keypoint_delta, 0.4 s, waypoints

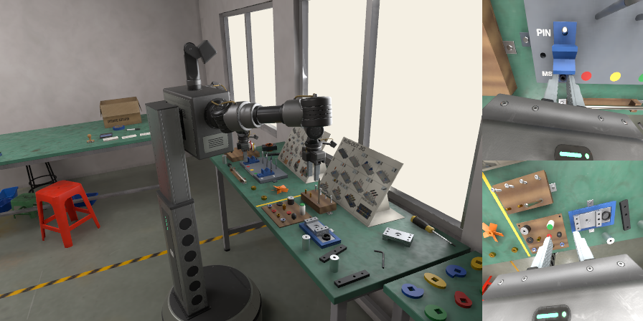R 266 593 1297, 0 100 0, 35 0 -94, 41. L -26 759 1973, 2 100 1, 15 1 -99, 17. Base. Camera 810, -3 36 93, 100 7 0

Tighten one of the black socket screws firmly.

R500500500 L501478500522500511477501487 B500500500
